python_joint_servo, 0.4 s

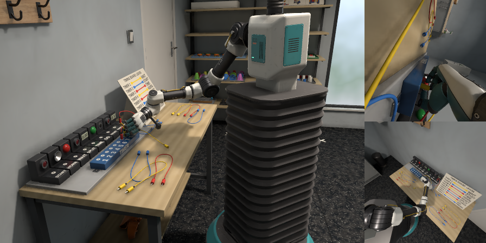R joints 12 33 77 98 -39 -143, 578 -368 776, 90 -14 -42, 19 98 8, 12, tips 17 28 106, 17 66 107, 7 44 74, -10 40 66, -21 40 58. Torso joints 336. Base. Camera 878 947 1307, -40 -85 -34, -90 44 -3
arm.servo_j([0.207, 0.579, 1.335, 1.713, -0.686, -2.496])
arm.gripper.move(0.012)
arm.move_thumb(0.017, 0.028, 0.106)
arm.move_index(0.017, 0.066, 0.107)
arm.move_middle(0.007, 0.044, 0.074)
arm.move_ring(-0.010, 0.040, 0.066)
arm.move_little(-0.021, 0.040, 0.058)
torso.move(0.336)
base.move(0.000, 0.000, 0.000)

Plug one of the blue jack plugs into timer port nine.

arm.servo_j([0.107, 0.646, 1.531, 1.647, -0.626, -2.318])
arm.move_thumb(0.017, 0.027, 0.107)
arm.move_middle(0.007, 0.043, 0.074)
arm.move_little(-0.021, 0.039, 0.059)
